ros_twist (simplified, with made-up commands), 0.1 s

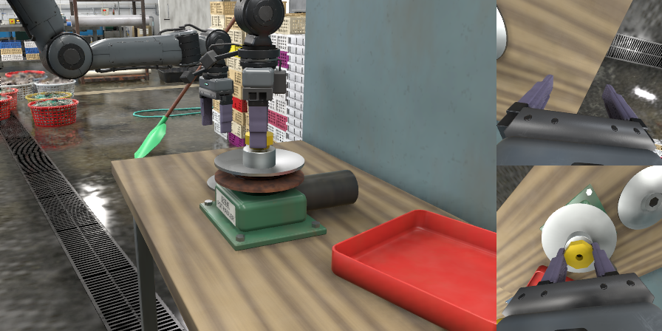R 393 -197 159, 0 0 -100, 58 81 0, 47. L 540 240 81, 0 0 -100, 0 100 0, 94. Camera -78 -931 380, 50 81 -30, 85 -52 0

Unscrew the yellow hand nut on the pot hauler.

right_twist: {linear: {x: 0.000, y: 0.000, z: 0.000}, angular: {x: -0.03, y: 0.02, z: 0.01}}
right_gripper: {position: 0.037}
left_twist: {linear: {x: 0.000, y: 0.000, z: 0.000}, angular: {x: 0.00, y: 0.00, z: 0.00}}
left_gripper: {position: 0.094}
